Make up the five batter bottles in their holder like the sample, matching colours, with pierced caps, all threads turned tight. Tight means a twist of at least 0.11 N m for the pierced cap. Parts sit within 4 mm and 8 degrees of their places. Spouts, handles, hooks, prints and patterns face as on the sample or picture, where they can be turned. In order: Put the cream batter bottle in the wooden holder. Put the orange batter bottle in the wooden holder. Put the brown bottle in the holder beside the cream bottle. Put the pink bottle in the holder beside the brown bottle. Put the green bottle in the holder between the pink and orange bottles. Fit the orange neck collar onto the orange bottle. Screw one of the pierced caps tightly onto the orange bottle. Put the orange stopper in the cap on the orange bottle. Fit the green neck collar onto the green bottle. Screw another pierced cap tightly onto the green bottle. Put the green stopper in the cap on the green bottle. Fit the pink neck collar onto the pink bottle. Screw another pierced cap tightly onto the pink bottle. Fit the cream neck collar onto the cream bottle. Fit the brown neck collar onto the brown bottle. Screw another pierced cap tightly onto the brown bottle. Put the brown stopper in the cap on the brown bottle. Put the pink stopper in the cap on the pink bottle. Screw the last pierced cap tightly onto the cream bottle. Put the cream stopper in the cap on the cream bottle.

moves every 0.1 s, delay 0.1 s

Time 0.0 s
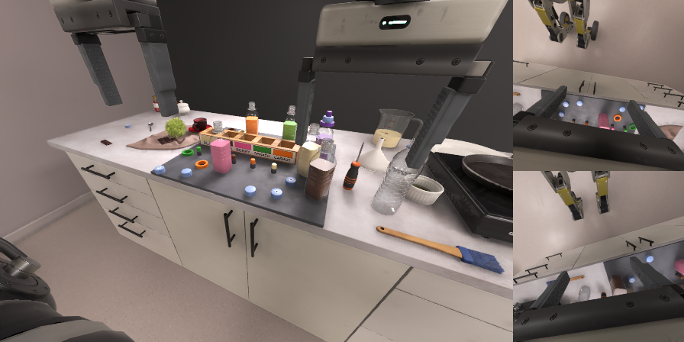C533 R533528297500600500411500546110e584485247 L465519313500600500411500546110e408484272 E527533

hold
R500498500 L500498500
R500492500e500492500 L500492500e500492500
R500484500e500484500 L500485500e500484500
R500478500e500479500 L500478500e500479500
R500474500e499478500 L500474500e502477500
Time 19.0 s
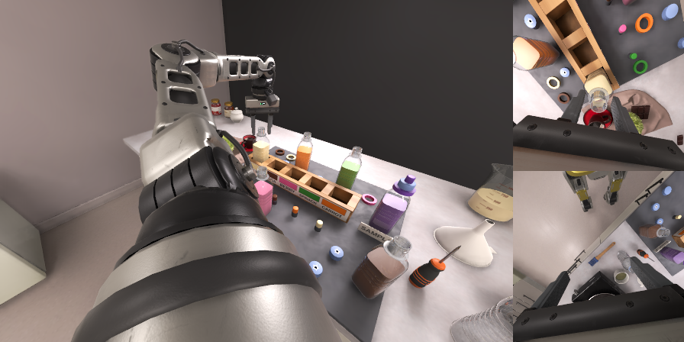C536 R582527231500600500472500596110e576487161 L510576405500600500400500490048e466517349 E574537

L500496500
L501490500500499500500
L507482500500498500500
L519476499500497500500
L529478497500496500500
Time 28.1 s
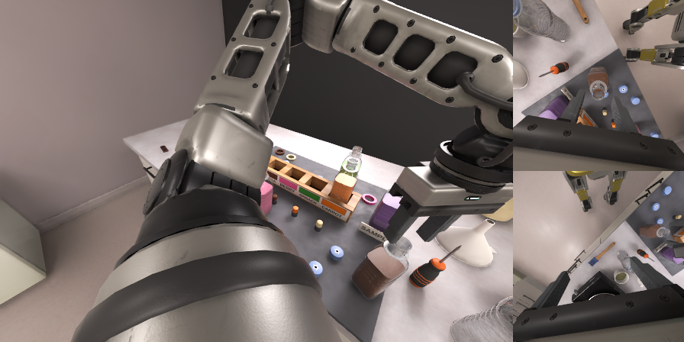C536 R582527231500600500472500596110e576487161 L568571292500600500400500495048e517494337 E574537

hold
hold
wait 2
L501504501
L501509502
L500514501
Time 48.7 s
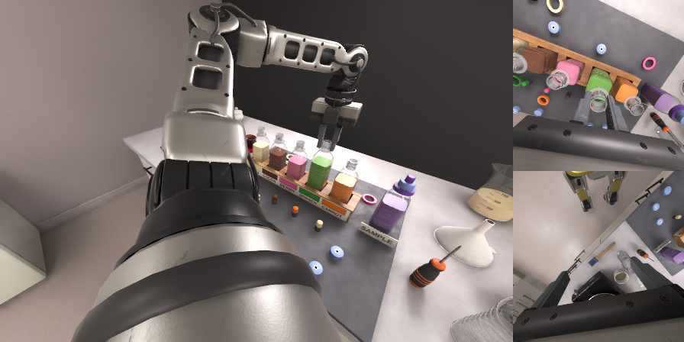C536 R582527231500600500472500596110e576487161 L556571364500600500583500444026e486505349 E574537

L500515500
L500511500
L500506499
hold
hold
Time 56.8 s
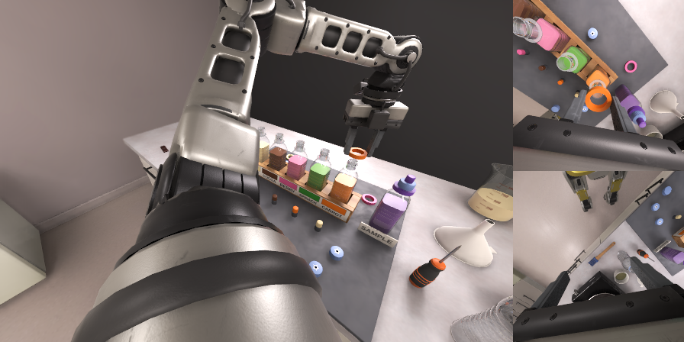C536 R582527231500600500472500596110e576487161 L572565350500600500598500479044e501498345 E574537

L498509501
L499513501
L499515500
L500516500
L500515500
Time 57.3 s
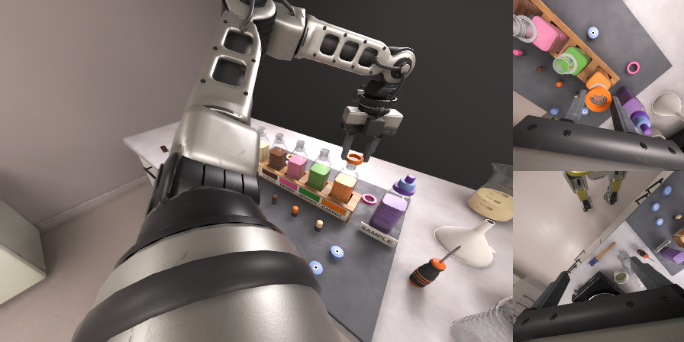C536 R582527231500600500472500596110e576487161 L571571350500600500598500479044e501500346 E574537

L500513500
L500510500
L500506500
hold
hold
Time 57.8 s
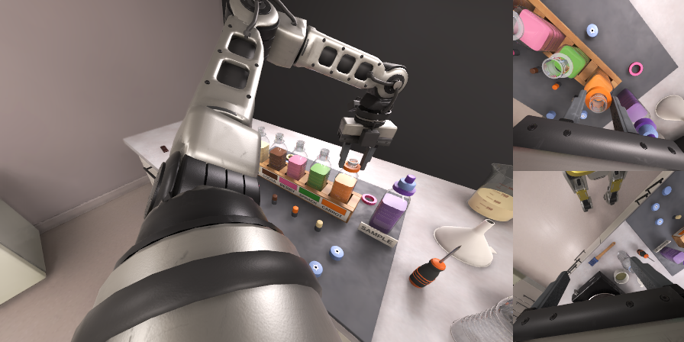C536 R582527231500600500472500596110e576487161 L572576351500600500598500479044e502502346 E574537

hold
L499502500500500500515
hold
hold
hold
L500495501
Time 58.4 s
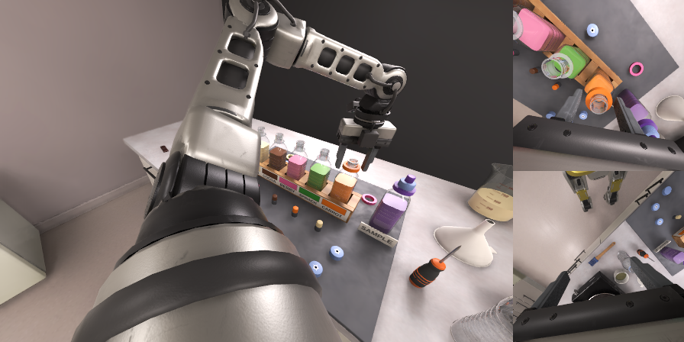C536 R582527231500600500472500596110e576487161 L571577350500600500598500479059e502502346 E574537

L500487502
L499480511
L497477526500501500500
L494482540500502500500e495507505
L492493549500503500500
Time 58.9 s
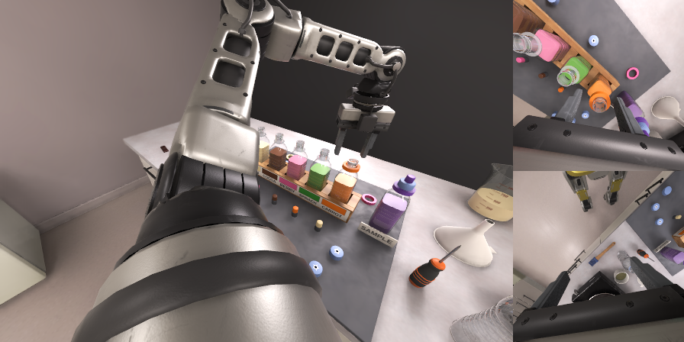C536 R582527231500600500472500596110e576487161 L570567361500600500597500478059e500502347 E574537

L492509549
L493525545500502500500
L495538535500503500500
L497547524501503500500
L498552514501502500500
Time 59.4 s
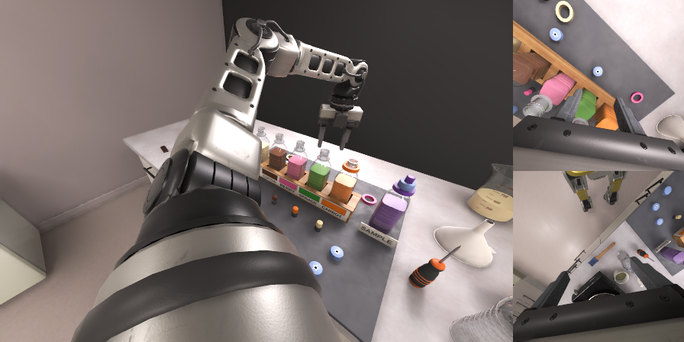C536 R582527231500600500472500596110e576487160 L567582382500600499596500473059e504511350 E574537

L499554506501502500500
L500551502
L500545500500502500500
L500534500
L500520500500501499500e503511502
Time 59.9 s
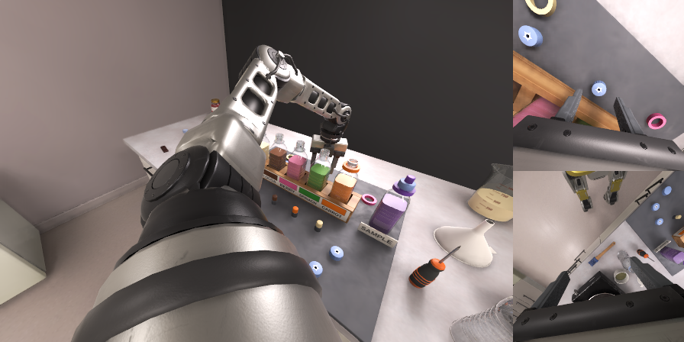C536 R582527231500600500472500596110e576487160 L566607384499600499595501470059e510520352 E574537

L501509500e499506501
Le499503501
L500501500
hold
hold
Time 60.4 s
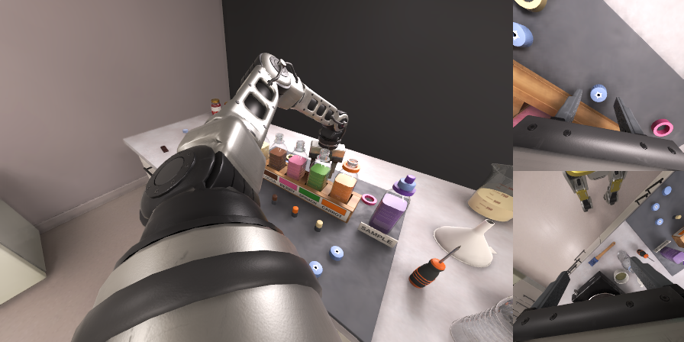C536 R582527231500600500472500596110e576487161 L566610384500600500595500469059e510522352 E574537

hold
L500506500
L500511500
L501514500e509501497
L501512500
L500507500
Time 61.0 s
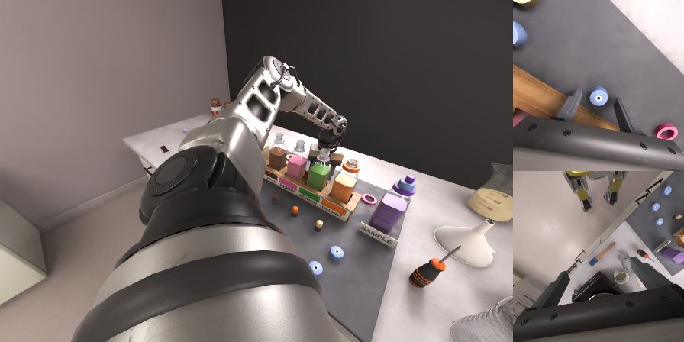C536 R582527231500600500472500596110e576487161 L567614384500600500595500469059e513523352 E574537

hold
hold
hold
L500500500500500500460
L500500500500500500460
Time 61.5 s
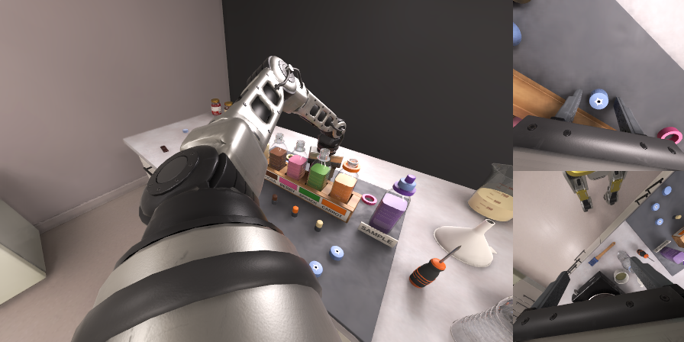C536 R582527231500600500472500596110e576487161 L566615384500600500595500469058e513524352 E574537

L500500500500500500460
L500500500500500500490
L500499500500500500490
L500491500500498500490
L500481500500495500500
L500467500500490500500
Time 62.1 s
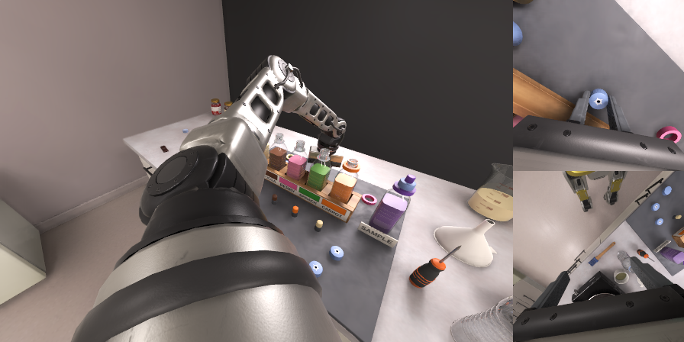C536 R582527231500600500472500596110e576487161 L566613383500600500596499471032e512521351 E574537

L500454500500485500500
L500447498500482501500
L501445495500481501500
L502445489500481501500
L503447483500482500500
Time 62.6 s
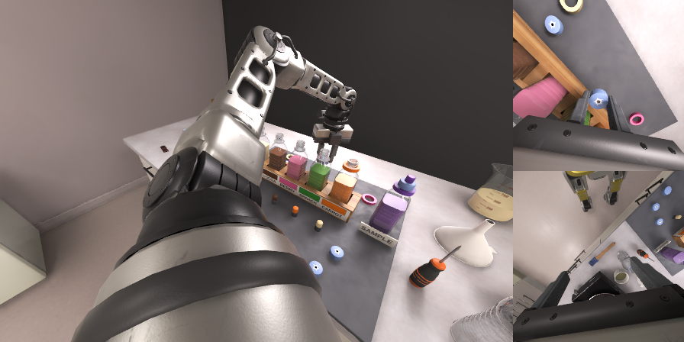C536 R582527231500600500472500596110e576487161 L567587382500600500600500501032e506508348 E574537

L504452474500482500500e490475490
L505458466500481501500
L506467458499481501500
L507475453499481500500
L507485454500483500500
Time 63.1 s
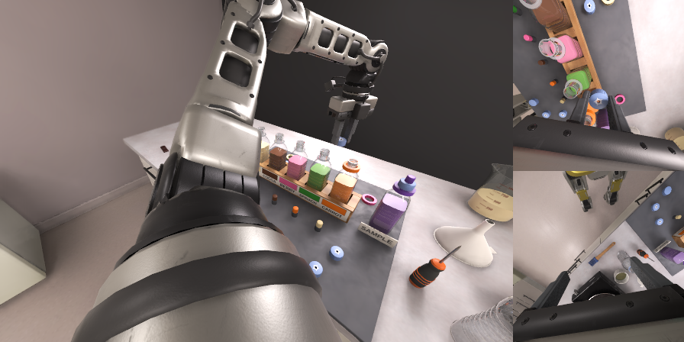C536 R582527231500600500472500596110e576487161 L569564365500600500594500535032e502494341 E574537

L506494460500485500500e500489491
L504503475499490500500
L502507490499495500500e500505504
L501505497499498500500
hold
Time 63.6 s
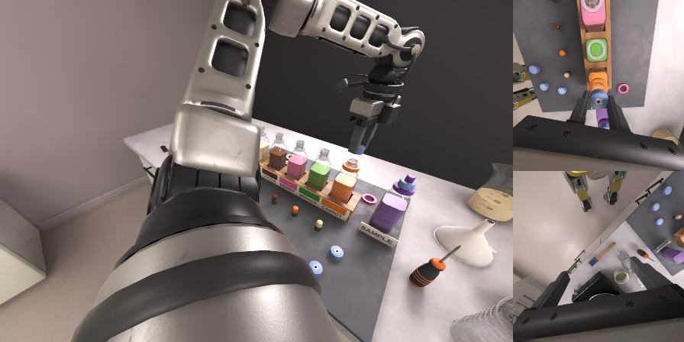C536 R582527231500600500472500596110e576487161 L571563350500600500585500553032e502492340 E574537

hold
hold
L500501501
hold
hold
hold
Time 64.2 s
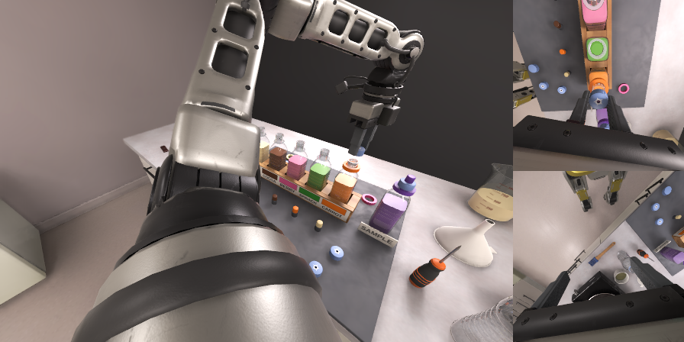C536 R582527231500600500472500596110e576487161 L571563350500600500585500553032e502492340 E574537

L500505500
L500510501
L500514501
L500515500
L500514500
L500512500
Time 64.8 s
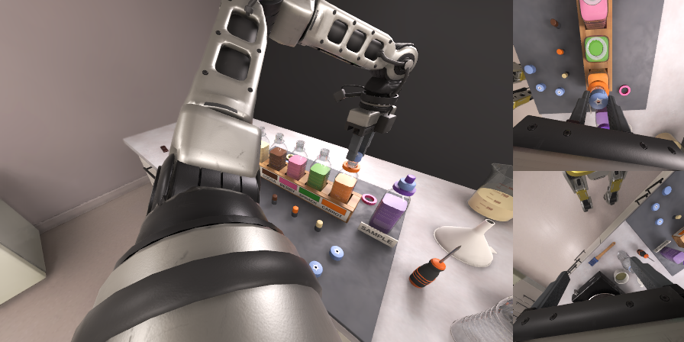C536 R582527231500600500472500596110e576487161 L571570350500600500585500553032e503494341 E574537

L500507500
hold
hold
hold
L500502500500523500500
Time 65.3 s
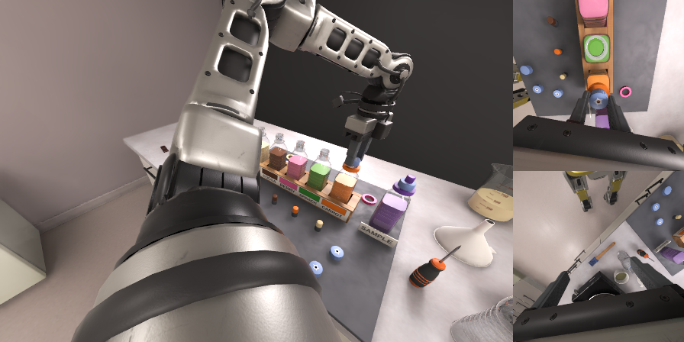C536 R582527231500600500472500596110e576487161 L572572350500600500585500553032e504494341 E574537

L500502500500546500500
L500502501500555500500
L500502501500556500500
L500502500500557500500e496514509
L500502500500557500500
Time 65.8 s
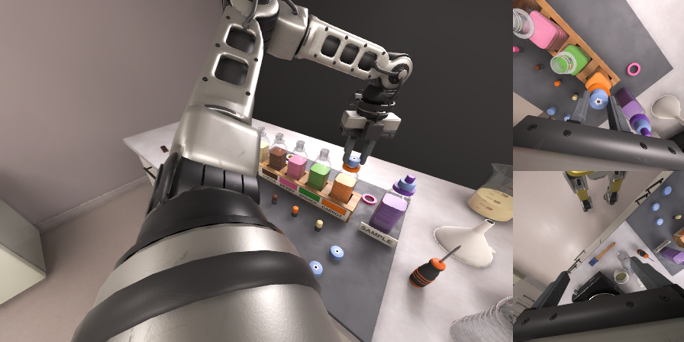C536 R582527231500600500472500596110e576487161 L572572351500600500593500462032e502500346 E574537

L500502500500557500500
L500502500500557500500
L500502500500557500500
L500502501500556500500
L500502500500556500500e498511506
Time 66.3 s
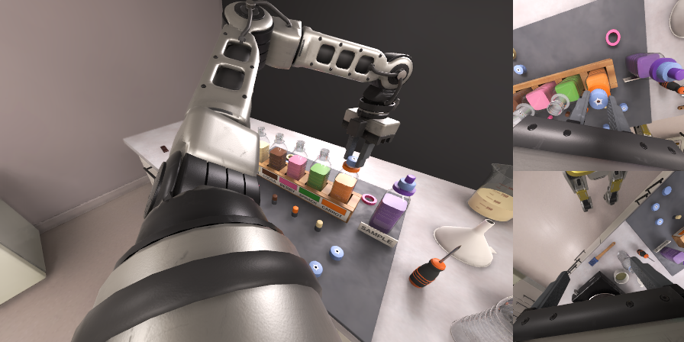C536 R582527231500600500472500596110e576487161 L572572350500600500514500401032e501505348 E574537

L500502500500557500500
L500502500500557500500
L500502500500557500500
L500502500500557500500
L500502500500557500500e499509503
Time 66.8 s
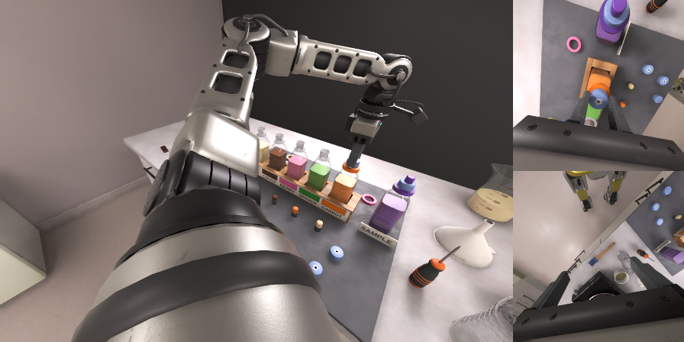C536 R582527231500600500472500596110e577487161 L572572350500600500422500438032e500509350 E574537

L500502500500557500500
L500502500499557500500
L500502500500557500500
L500502500500556500500
L500502500500556500500e499507503
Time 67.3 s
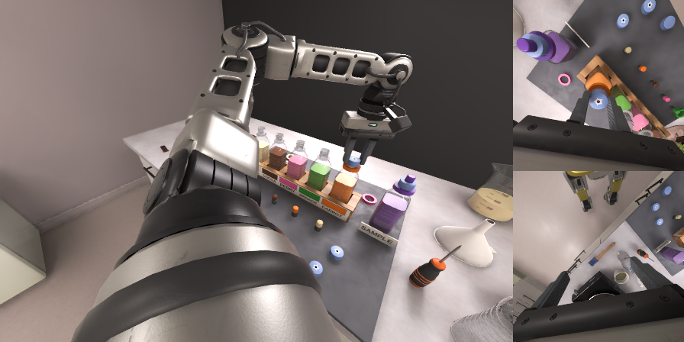C536 R582527231500600500472500596110e576487161 L572572351500600501407500536032e500511351 E574537

L500502500499557500500
L500502500500557500500
L500502500500554500500
L500502500500538500500
L500501500500519500500
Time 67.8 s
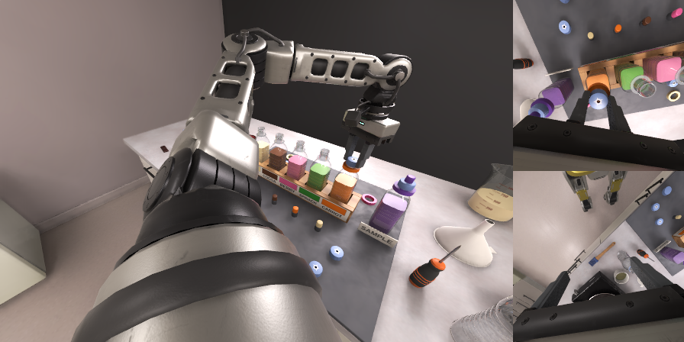C536 R582527231500600500472500596110e576487161 L572572351500600500473500596032e499513352 E574537

L500501500500507500500
hold
hold
L500501500500501500512
hold
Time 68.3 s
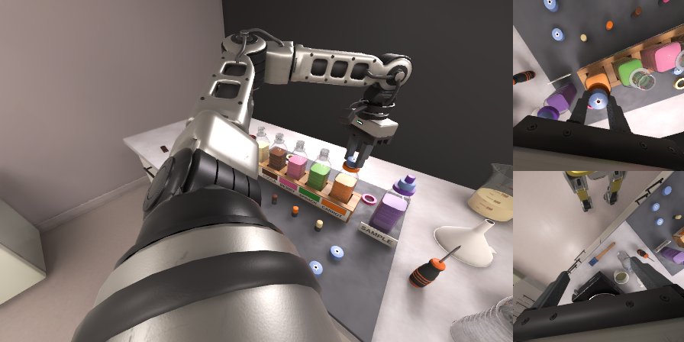C536 R582527231500600500472500596110e576487161 L572572350500600500479500598032e499513352 E574537

hold
hold
L500500500500496500500
L500500500500477500500e500502501
L500500500500456500500
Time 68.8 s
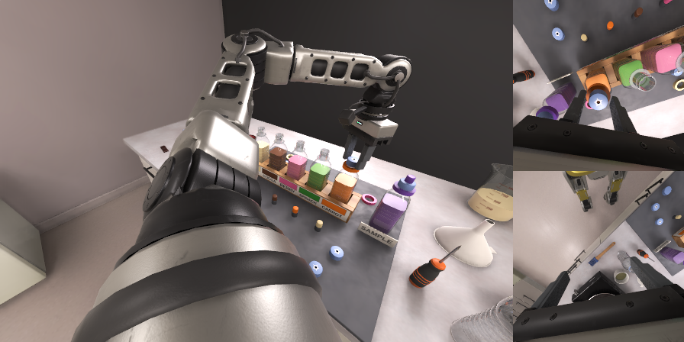C536 R582527231500600500472500596110e576487161 L572573350500600500466500594044e499514352 E574537

L500500500500446500500
L500499500500444500500
L500499500500444500500
L500500500500444500500e500498499
L500500500500444500500
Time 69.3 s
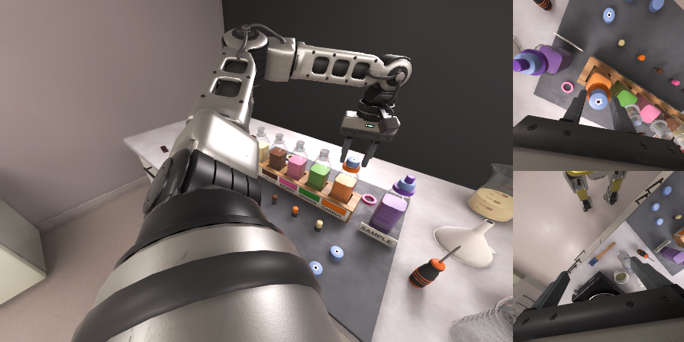C536 R582527231500600500472500596110e576487161 L572573350500600500402500520044e500512351 E574537

L500500500500444500500
L500499500500444500500
L500500500500444500500
L500500500500444500500e499497499
L500500500500444500500
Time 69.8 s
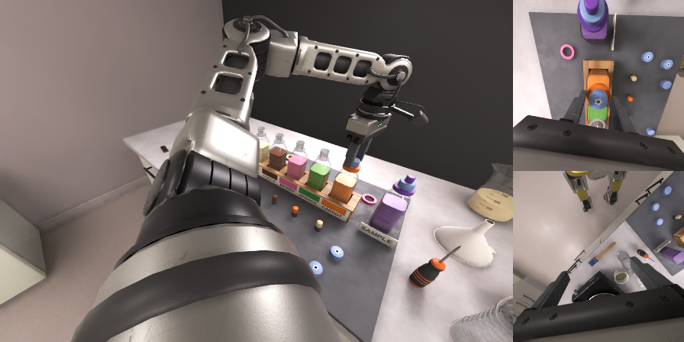C536 R582527231500600500472500596110e576487161 L572572350500600500434500425044e500509350 E574537

L500500500500444500500
L500500500501444500500
L500499500501444500500
L500500500500444500500e500495497
L500500500500444500500
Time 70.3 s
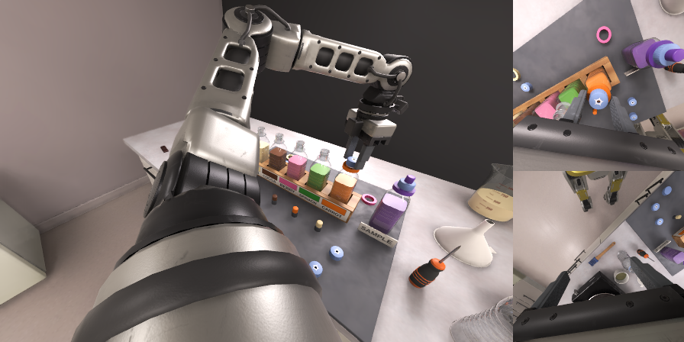C536 R582527231500600500472500596110e576487161 L572572350500600500531500405044e501505348 E574537

L500500500500444500500
L500499500500445500500
L500500500500445500500
L500500500500444500500e502491495
L500500500500444500500
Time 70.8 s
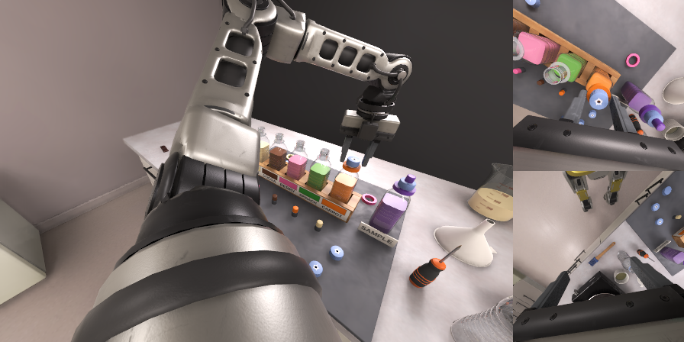C536 R582527231500600500472500596110e576487161 L572572350500600500598500478044e502500345 E574537

L500500500500444500500
L500500500500447500500
L500499500500460500500
L500500500500476501500
L500500500500489500500
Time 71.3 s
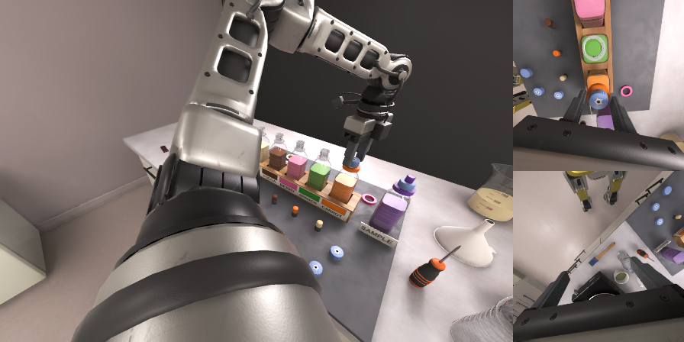C536 R582527231500600500472500596110e576487161 L572572351500600500583500555044e504494341 E574537

L500500500500496500500
hold
hold
L500500500500501500483
hold
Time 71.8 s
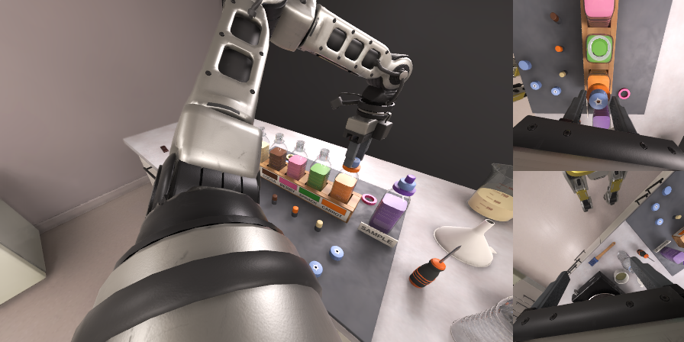C536 R582527231500600500472500596110e576487161 L572572351500600500581500558032e504494341 E574537

hold
hold
L500500500500504500500
L500500500500523500500e497508506
L500500500500544500500
L500500500500554500500
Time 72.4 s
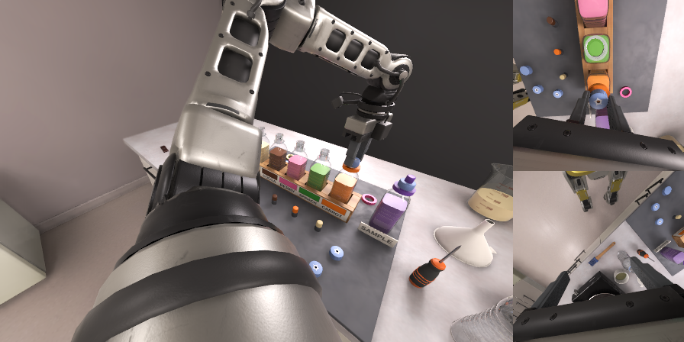C536 R582527231500600500472500596110e576487161 L572572350500600500593500538032e503497343 E574537

L500500500500555500500
L500500500500555500500
L500500500500556500500
L500500500500556500500
L499500500500556500500e497512507
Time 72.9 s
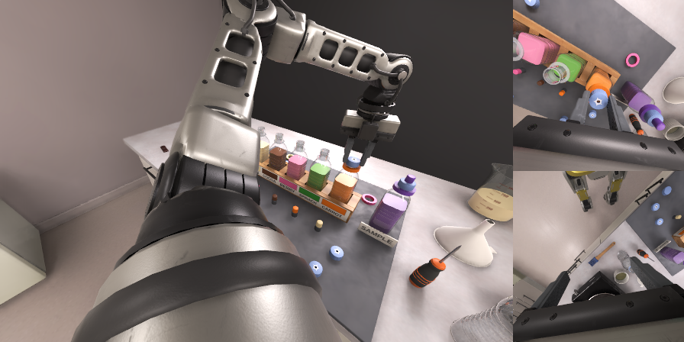C536 R582527231500600500472500596110e576487161 L572572350500600500580500440032e501502347 E574537

L499500500500556500500
L499500500500556500500
L500500500500556500500
L500501500500556500500
L500500501500556500500
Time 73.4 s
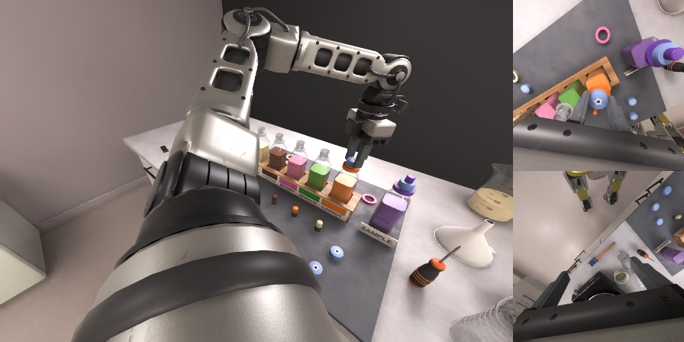C536 R582527231500600500472500596110e576487161 L572572350500600500489500401032e500507349 E574537

L500500501500556500500e499509504
L500500500500556500500
L500501500501556500500
L500501500501556500500
L500500500500556500500
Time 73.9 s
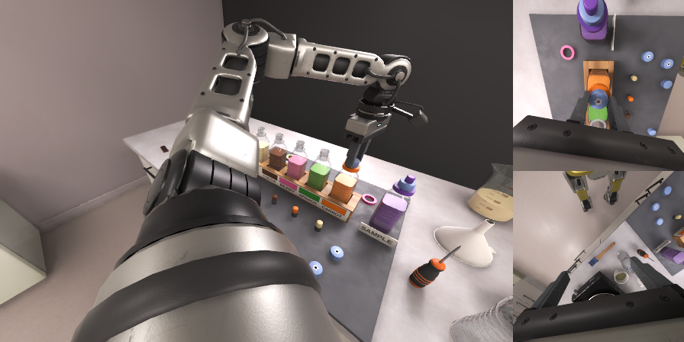C536 R582527231500600500472500596110e576487161 L572573350500600500409500459032e500510351 E574537

L499500501500556500500e499508503
L499500500500557500500
L499500499500557500500
L499501499500557501500
L499501500500557501500
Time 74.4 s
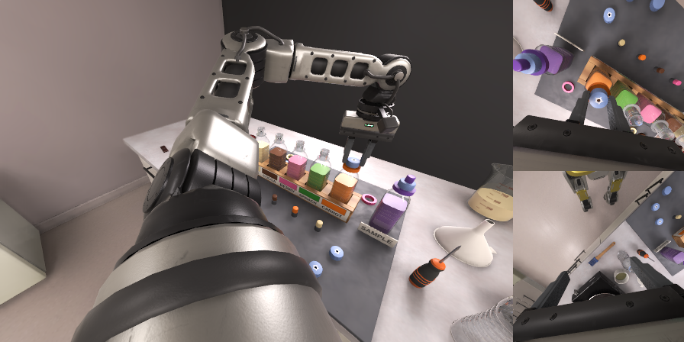C536 R582527231500600500472500596110e576487161 L572573350501600500418500558032e499513352 E574537

L500501500500554500500e500506502
L500500501500535500500
L499500501500515500500
hold
L499500500500502500500
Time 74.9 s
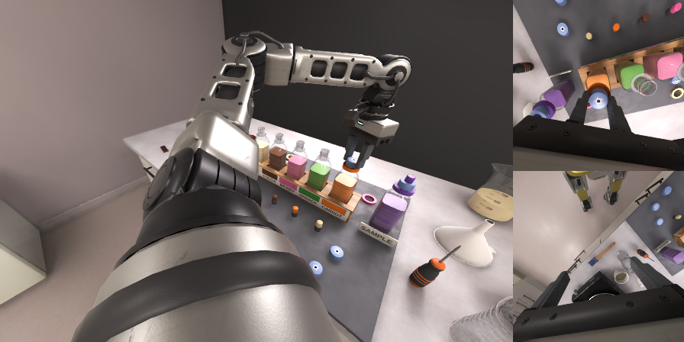C536 R582527231500600500472500596110e576487161 L572573351500600500468500595032e499515352 E574537

hold
hold
L499500500501500501512
hold
L500500500500500500500
